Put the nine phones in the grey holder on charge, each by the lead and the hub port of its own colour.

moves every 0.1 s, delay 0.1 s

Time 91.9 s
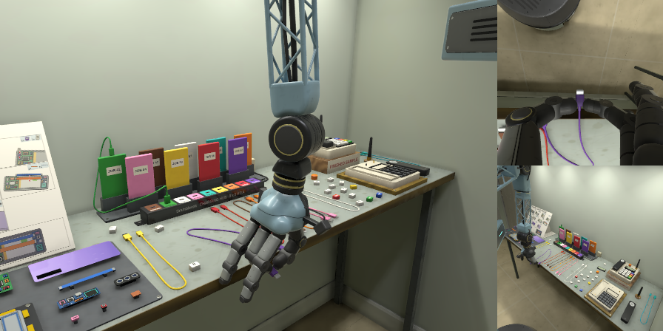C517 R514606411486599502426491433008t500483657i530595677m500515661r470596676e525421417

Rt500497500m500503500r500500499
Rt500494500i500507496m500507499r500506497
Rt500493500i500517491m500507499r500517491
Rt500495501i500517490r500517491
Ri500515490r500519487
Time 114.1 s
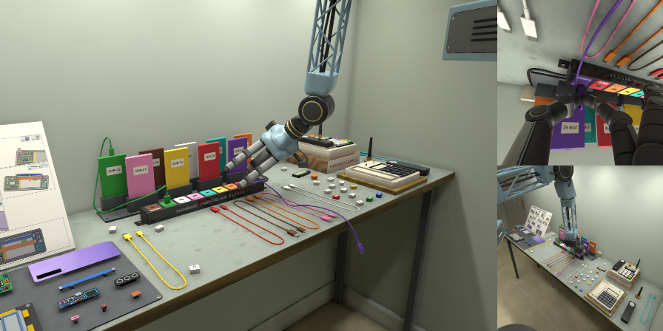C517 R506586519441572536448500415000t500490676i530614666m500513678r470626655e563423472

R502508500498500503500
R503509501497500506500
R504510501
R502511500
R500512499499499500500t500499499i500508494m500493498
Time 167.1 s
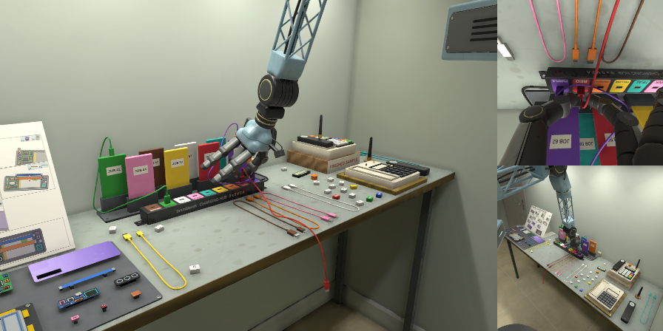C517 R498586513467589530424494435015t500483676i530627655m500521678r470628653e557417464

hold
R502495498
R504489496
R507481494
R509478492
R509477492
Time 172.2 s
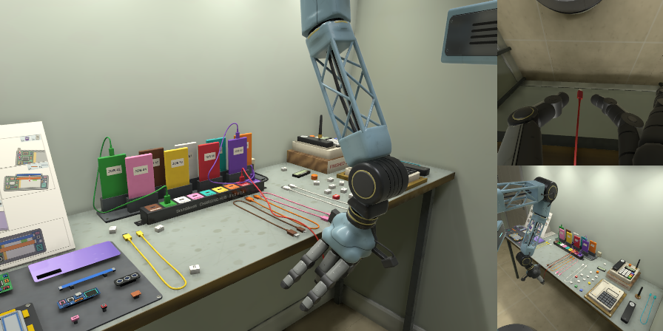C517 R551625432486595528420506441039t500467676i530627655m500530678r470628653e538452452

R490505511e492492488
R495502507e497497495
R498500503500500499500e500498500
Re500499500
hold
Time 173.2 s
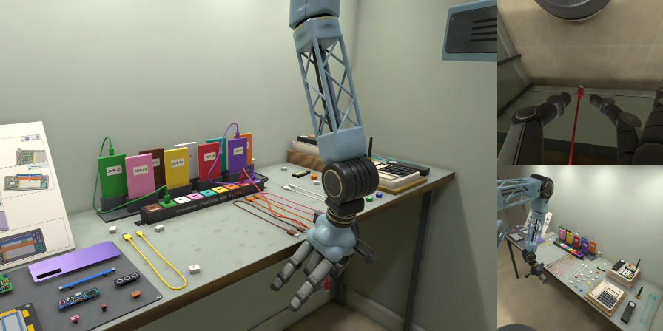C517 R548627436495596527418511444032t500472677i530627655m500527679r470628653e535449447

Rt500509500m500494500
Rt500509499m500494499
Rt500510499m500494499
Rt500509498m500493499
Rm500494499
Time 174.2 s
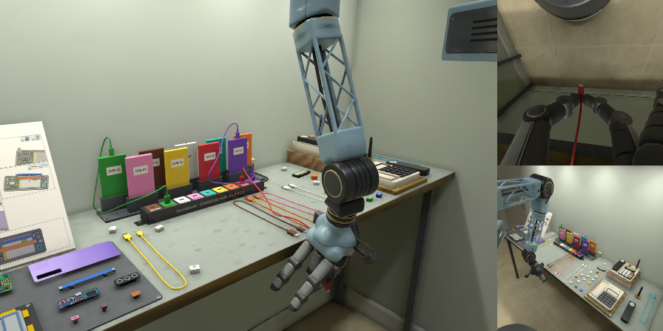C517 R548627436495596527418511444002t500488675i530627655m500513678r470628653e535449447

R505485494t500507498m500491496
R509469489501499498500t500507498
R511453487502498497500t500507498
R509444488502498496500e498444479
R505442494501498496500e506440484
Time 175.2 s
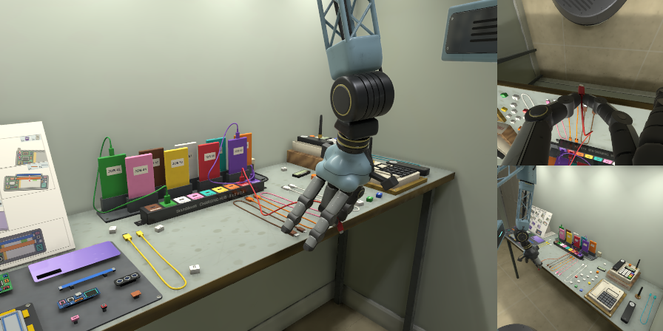C517 R551586432499596529423518439000t500490676i530627655m500513678r470628653e538406432

R491447512499497501500e527441473
R490447513500496501500e531444473
R488447514500495503500e535446475
R486447515499495504500e538449476
R481446517499494506500
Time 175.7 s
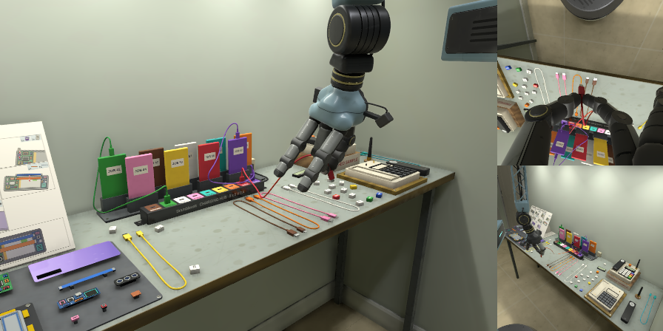C517 R545558439495596528428516433000t500490676i530627655m500513678r470628653e554375420

R476445520499493507500
R471446524500492508500
R466448525500491509500
R461452527501490510500
R457457528501490510500
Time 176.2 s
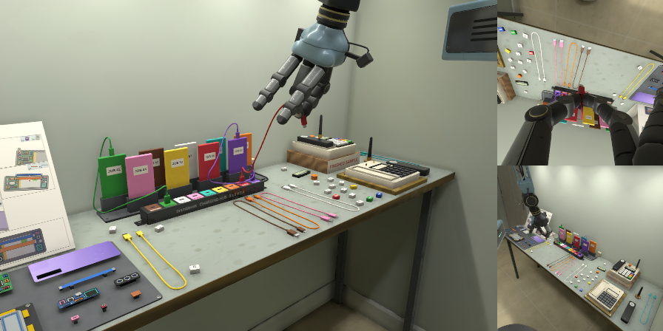C517 R532529449479595525436506423000t500490676i530627655m500513678r470628653e577353411

R452464528501492509500
R447470528501493508500
R447481524501495505500
R451491521501498503500
R451497519
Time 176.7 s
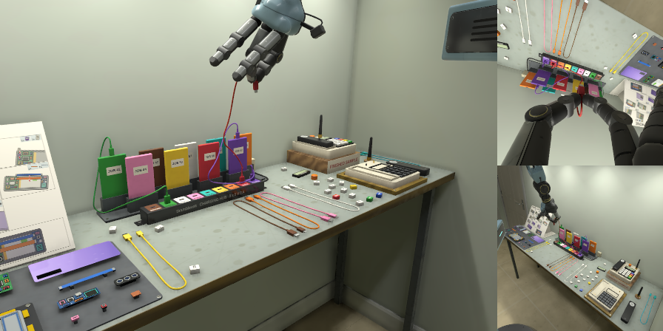C517 R504511464463590522448499415000t500490676i530627655m500513678r470628653e584351414

R446504521
R441511525
R442520530
R450526536
R467533545
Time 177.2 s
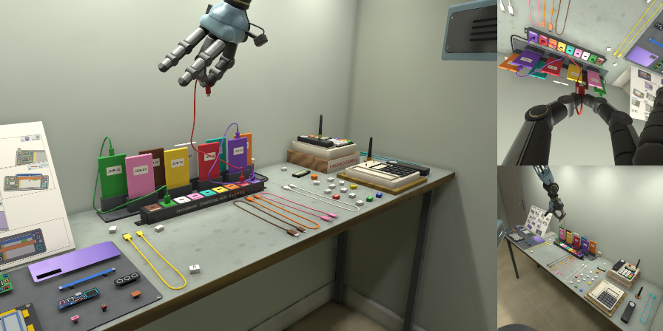C517 R475517477463590522447499415000t500490676i530627655m500513678r470628653e563364414

R484538552
R499542554
R508544553
R513543548e505537551
R514540541
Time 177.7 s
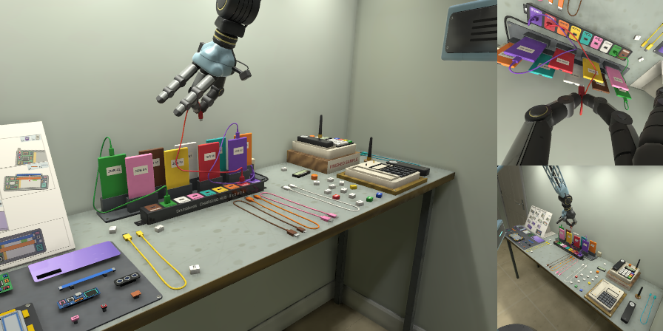C517 R470537503463590522447499415000t500490676i530627655m500513678r470628653e554385435

R513534531
R511526522
R507514511
hold
R500499499
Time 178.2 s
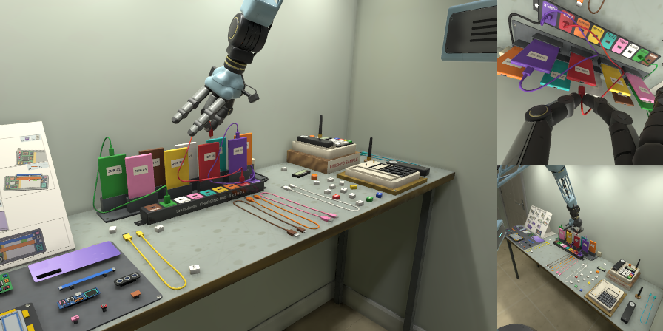C517 R474551516462590522447499415000t500490676i530627655m500513678r470628653e556398451

hold
hold
hold
hold
hold
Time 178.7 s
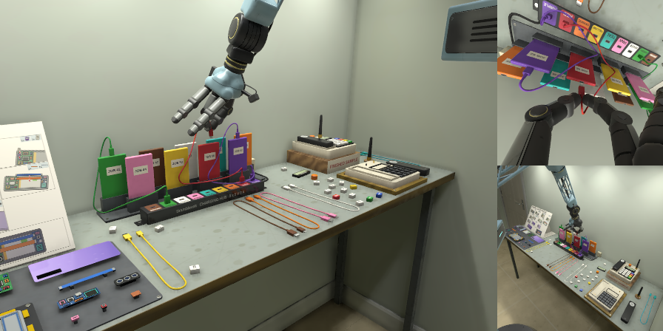C517 R474550515462590523447499415000t500490676i530627655m500513678r470628653e557398452

hold
hold
R500503501500501501500
R499505501500501503500
R499507501500502504500
R499505502500502504500
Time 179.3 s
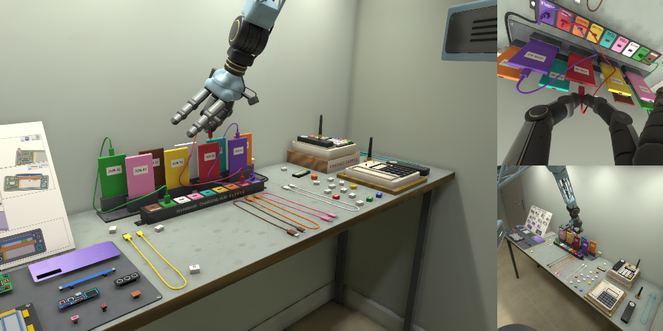C517 R474552516460589523446498416000t500490676i530627655m500513678r470628653e558399453

hold
R499500500
hold
R500500500
hold
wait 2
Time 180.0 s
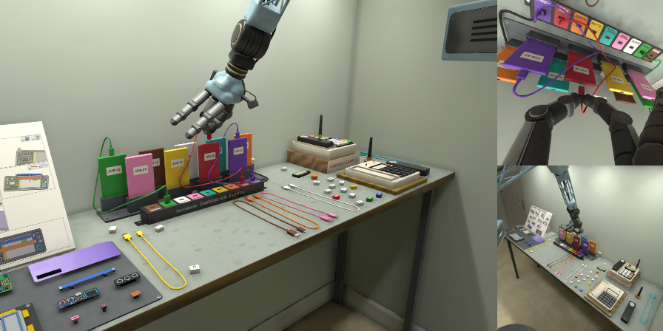C517 R473553516458588523445496416000t500490676i530627655m500513678r470628653e560400457

R500502500
R499503501
R499504501
R499503501
R499502501
R500503500
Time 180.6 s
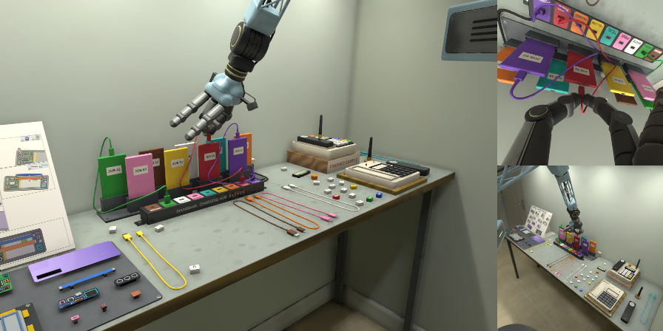C517 R473555516458588523445496416000t500490676i530627655m500513678r470628653e559402457

R501504499
R501504499
hold
hold
hold
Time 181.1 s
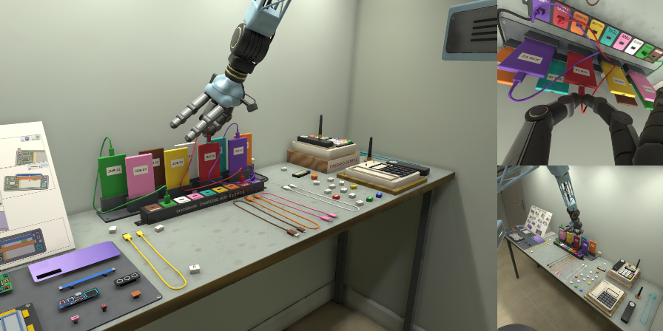C517 R473555516458587524445496416000t500490676i530627655m500513678r470628653e559403458

R501503500
hold
hold
R501504499501501502500
R502506498503501503500
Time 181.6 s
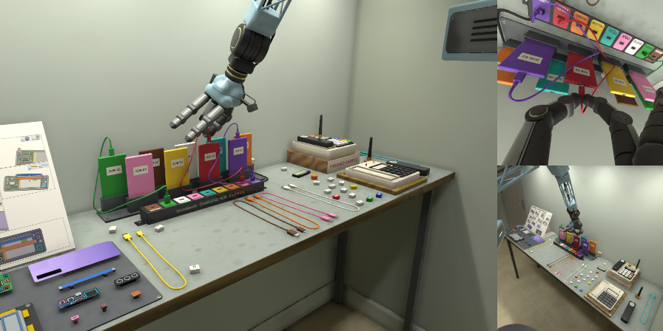C517 R473555516458587523445496416000t500490676i530627655m500513678r470628653e559403458

R503507499t500499499m500493498
R501507499501500501500
R500507500t500498498m500492497
R501506500t500500498m500492497
Rt500502498
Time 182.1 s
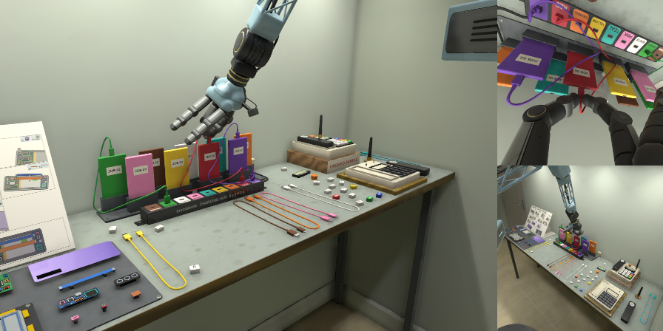C517 R473557516455585527444496417001t500488675i530627655m500512677r470628653e562404461

R501505500t500504499
hold
hold
R501505500502499499500
R501506499503498499500
R501506499503498499500
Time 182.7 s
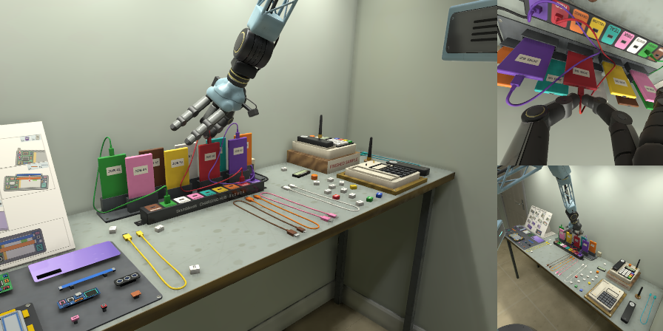C517 R473557516455585527445497417000t500488674i530627655m500512677r470628653e562404461

R501507500
R501507501t500503501m500495499
Rt500505501m500495500
Rm500496500
Rt500506501m500495500
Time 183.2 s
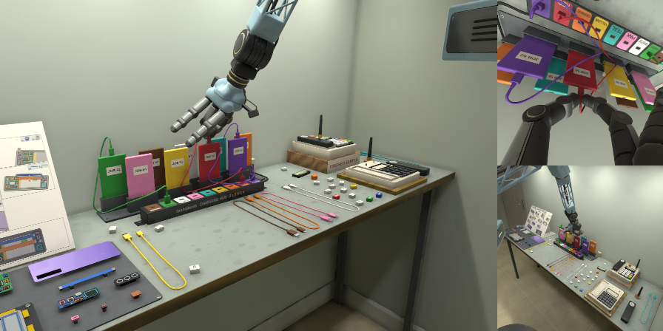C517 R473557516455584529446500416000t500488675i530627655m500512678r470628653e562404461

R501508500t500505500
Rt500505499m500493498
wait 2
R501504500
R501499500
R500499500
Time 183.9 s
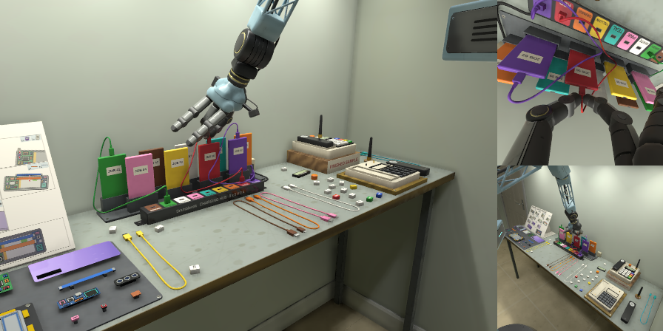C517 R473556516455584529446500416000t500490676i530627655m500514679r470628653e562403461

Rt500499498m500492497
Rt500496498m500491497
hold
Rt500498497m500491497
Rt500496498m500504500
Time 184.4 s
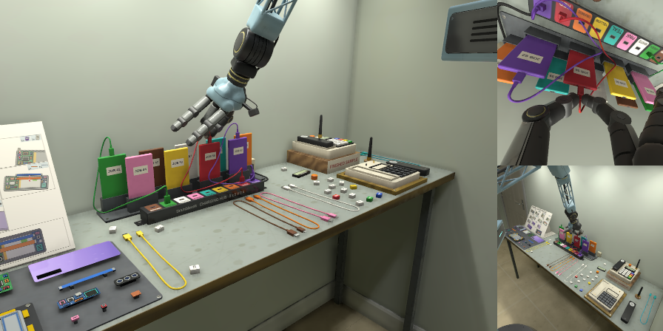C517 R473556516455585528446500416001t500486675i530627655m500511678r470628653e562403460

Rt500496498m500504500
Rt500495498
Rt500490501m500504499
Rt500488502m500504499
Rt500491502m500504499
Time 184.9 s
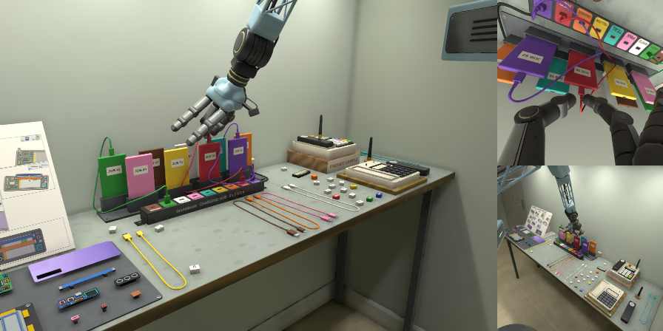C517 R473556516455585528446500416010t500481673i530627655m500514678r470628653e562403460

Rt500495502m500504500
Rm500506500
Rt500498501m500506501
Rm500507501
Rm500506501
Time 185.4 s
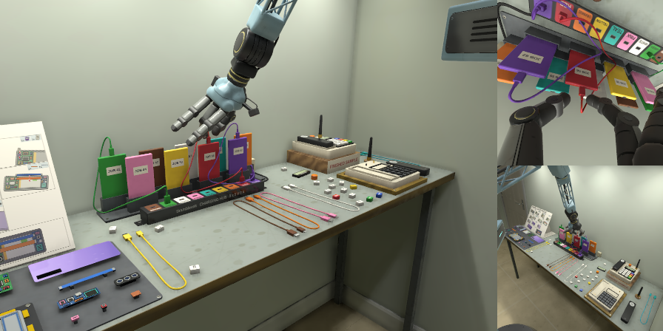C517 R473556516455585529446500416029t500470676i530627655m500522677r470628653e562403460

hold
hold
R501499500
R503495499m500501500
R506489497
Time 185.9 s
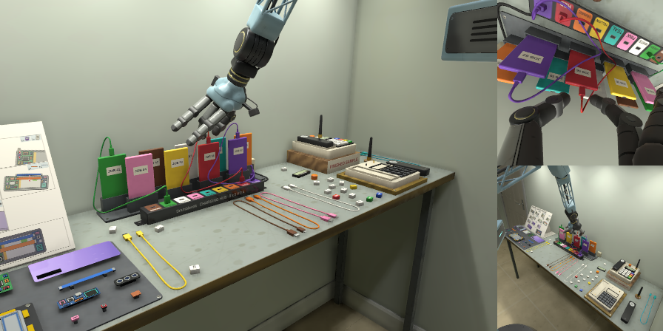C517 R474556516455585529446500416035t500470676i530627655m500528678r470628653e562403460

R509483494
R511479492
R512478492
R511481493
R507488496
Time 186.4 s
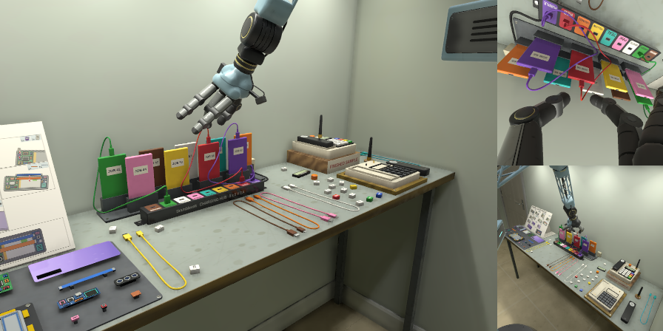C517 R478547513455584529446500416035t500470676i530627655m500528678r470628653e566394458

hold
hold
hold
R509507490t500484498i500498502m500516498r500496503
R518515478t500487492m500513492e513502512
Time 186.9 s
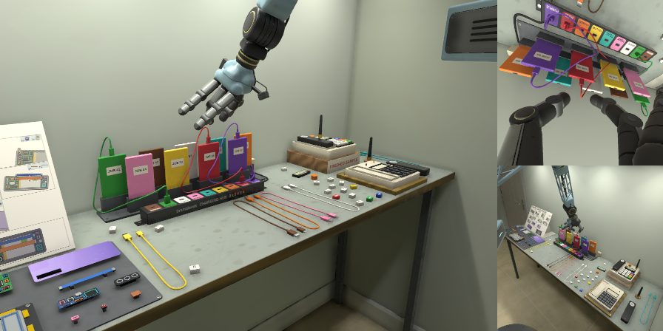C517 R480545512455585529446500416036t500469676i530627655m500529678r470628654e568391457

R527522467t500493487m500506487e518504518
R531526461499500500500t500503484m500496485
R534529455496501498500t500508489m500493490
R535530454493503495500t500506493m500491495
R534530455489506491500t500504497m500490498
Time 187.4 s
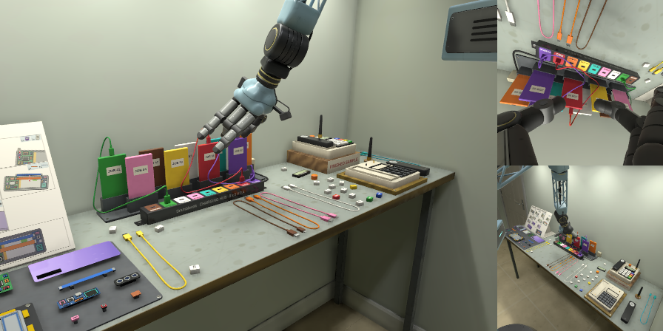C517 R493556495456586527446499416046t500464661i530625657m500534662r470619662e574393464

R533530456487508488500t500503499m500490499
R532529457486509487500t500503501m500495499
R531528458486510486500t500505502m500495500
R532529459486510485500t500505501m500496500
R531530457487510485500t500504500
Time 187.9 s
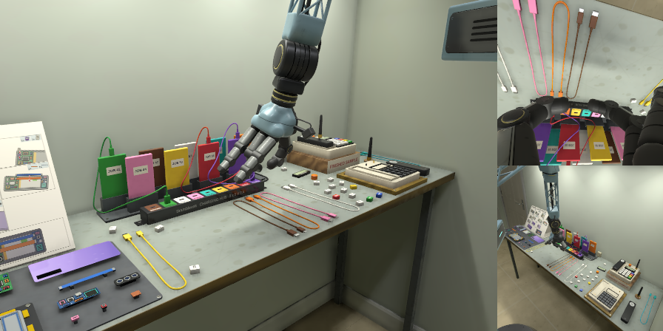C517 R513573470479597510432493427027t500471658i530625657m500522660r470619662e561394453

R531531458489508487500t500504500
R530531461492506490500t500504500
R524531471495503494500t500504500
R515529482498501497500t500501499m500497499r500505495
R507519491t500500499m500500501
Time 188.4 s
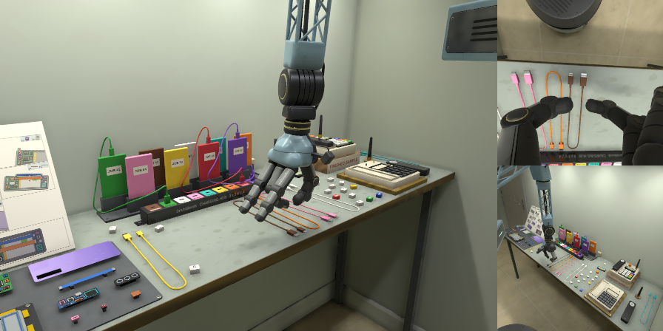C517 R528589451496600497424495435019t500477658i530625657m500519660r470619662e546404443

R502508497t500501500m500499500
Rm500501501r500503497
Rt500502501m500501500
Rr500506495
Rt500501500
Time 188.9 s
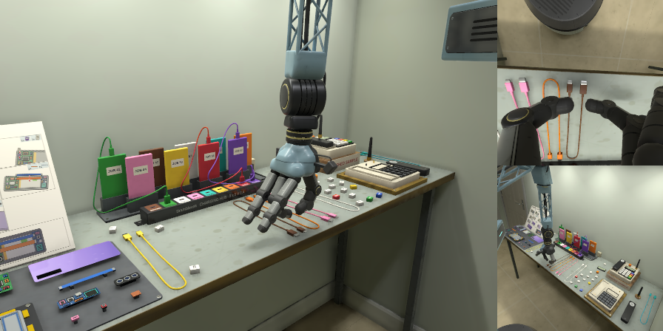C517 R529593449497600497424495435018t500478658i530625657m500519660r470617663e545408445

R501500499r500508493
R500506497500501500500r500503497
R498514495
R497518494
R498517495500501500500
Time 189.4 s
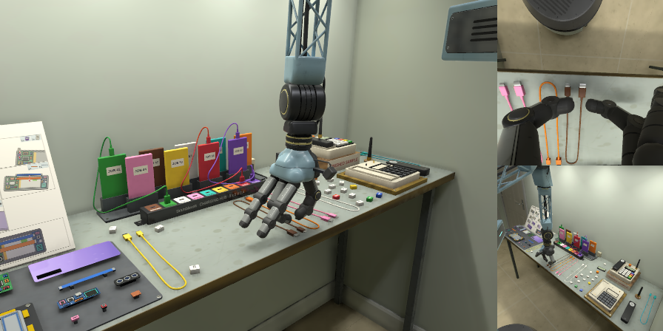C517 R528596448497600497423495436017t500478658i530625657m500519660r470624657e544411446

R499515497
R500512499
R500509499
R500506500
R500506500
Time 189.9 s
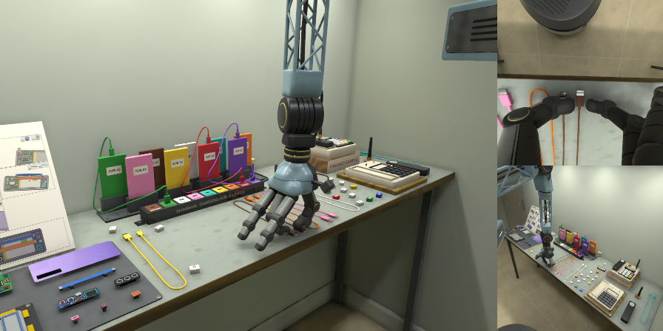C517 R528603447497600497423496437016t500480656i530625657m500519660r470624657e542418447

Rt500498503
Rt500497504
Rt500496505
Rt500495505
Rt500496505m500499500
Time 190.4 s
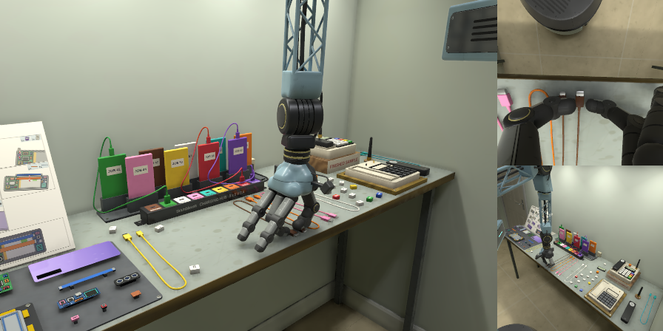C517 R528603447497600498423496437014t500481655i530625657m500519660r470624657e541418446

Rt500501503m500495500
Rt500502503
Rt500502502m500495500
Rt500497502m500499499
Rt500500501i500497502m500493496r500497503
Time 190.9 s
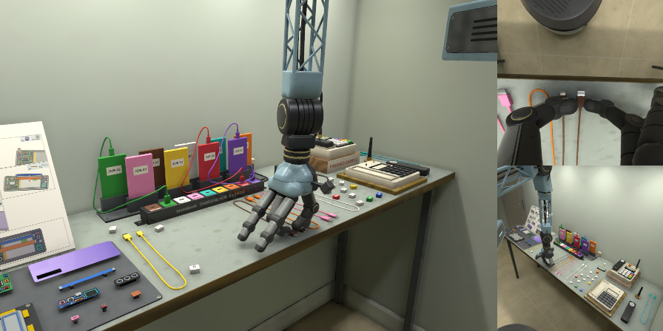C517 R528603447497600498423496437009t500484656i530625657m500516661r470624657e541418446

Rt500503499i500494505m500488494r500493506
Rt500505498i500493506m500487493r500493506
Ri500492506r500492506
R501501500t500506498i500492506m500486493r500492506
R501498500i500492506r500492506
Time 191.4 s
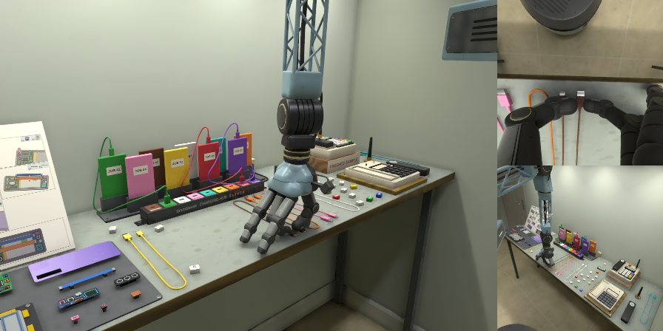C517 R528603447497600497423496437008t500484655i530617663m500515659r470617663e541418447

R502495498i500492505r500492505
R504493495t500507497i500492505r500492505
R506493489t500509496i500492505m500486493r500492505
R508496482501500501500i500492505r500492504e509497510
R511500476501499503500e518504525
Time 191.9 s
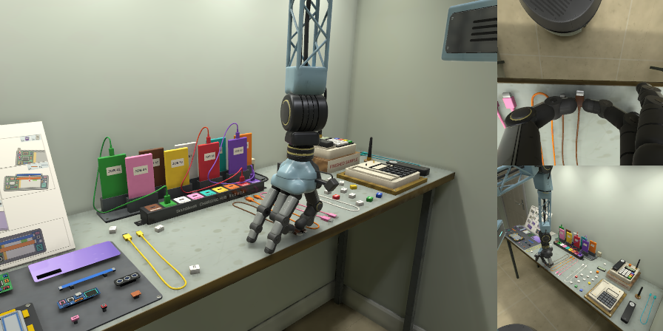C517 R529601444497600497423496437008t500483657i530605671m500514660r470605672e543416448

R514502475502499504500e526511537
R512504476502500505500t500509495r500495502
R511507478503500506500
R508510483502499505500t500508495m500487493
R506511490501500504500
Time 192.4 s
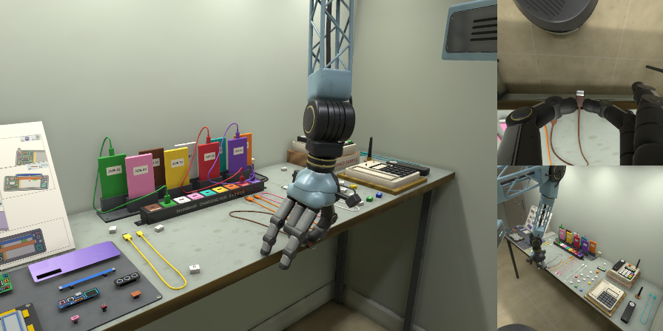C517 R535603431489599502424492436007t500483658i530599675m500514660r470596676e554422463

R503508495m500488493
R503506498
Rm500488494
hold
hold
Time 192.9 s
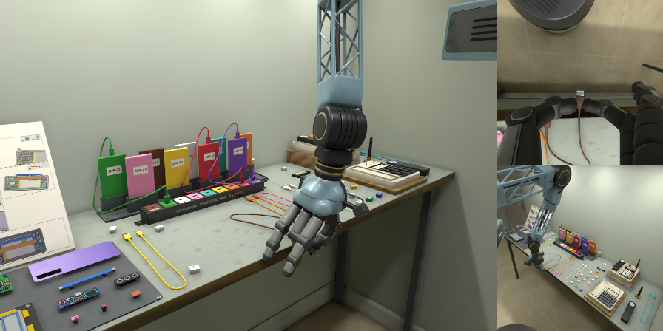C517 R536605429485599502424490436007t500483657i530599675m500514661r470598674e559429470

hold
Rm500489494
Rt500503498m500494497r500498501
R500501501t500499500m500499500r500501500
Rm500501500r500499500
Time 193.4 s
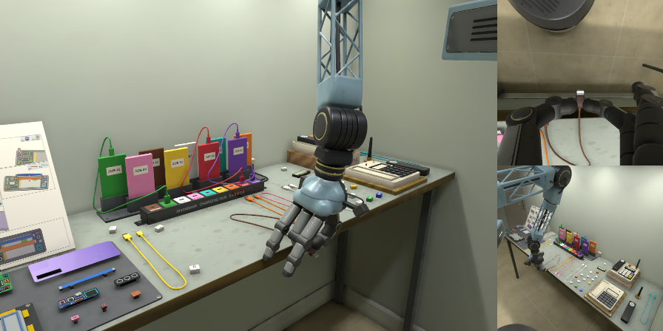C517 R536605429485599502424489436007t500484657i530599675m500514661r470598674e559429470

Rt500499500r500499500
Rt500498500m500502500
Rt500497500m500502500
Rt500494500i500503498m500506499r500501500
Rt500493500i500514491m500508499r500509495
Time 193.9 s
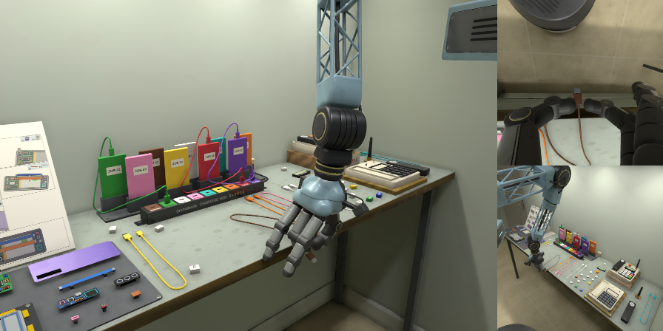C517 R536605429485599502424490436012t500481657i530599675m500516661r470599674e558429469

Rt500495501i500515490r500517490
Rt500497501i500516489m500503500r500518489
Ri500513490r500516489
Ri500510492r500510492
Ri500506495
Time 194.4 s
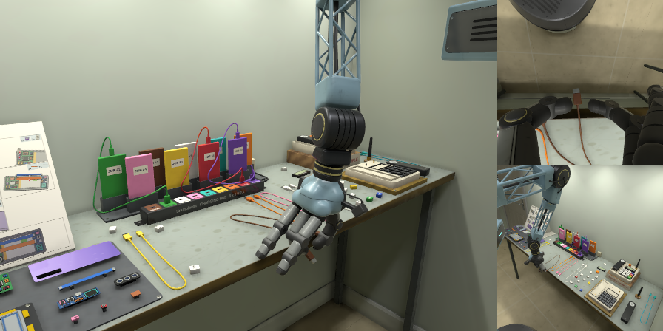C517 R536605429486599502424491436024t500475658i530620661m500523660r470621660e557428468

Rr500502498
R500499500i500502499
hold
R500496500
R500491500499500499500
